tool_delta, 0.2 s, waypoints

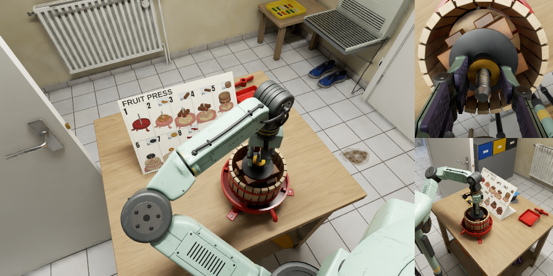R 130 653 414, 0 100 0, 99 0 -14, 38. Base. Camera 857, -3 80 60, 100 4 0

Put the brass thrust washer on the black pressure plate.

R500500500500500500512 B500500500
